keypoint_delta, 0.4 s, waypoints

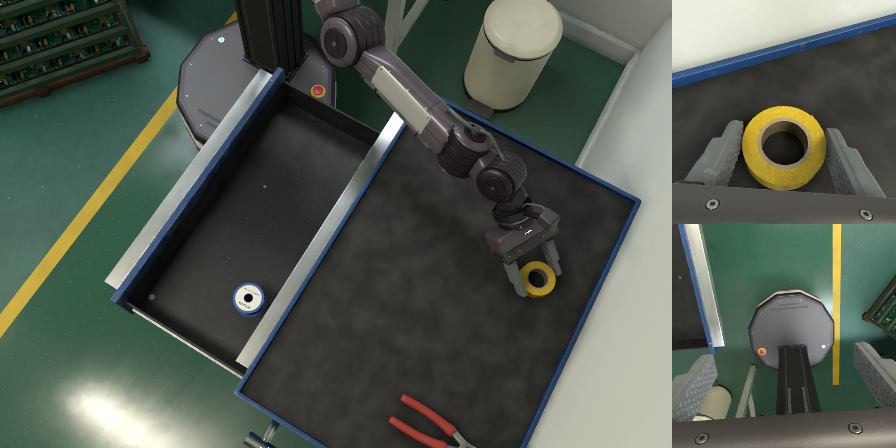R -413 840 772, 0 100 0, -86 0 51, 110. L 371 1104 278, 41 61 -67, -86 0 -52, 64. Camera 2081, 1 95 32, 100 -1 0

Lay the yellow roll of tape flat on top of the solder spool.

R500500500 L501498501505498504491499495
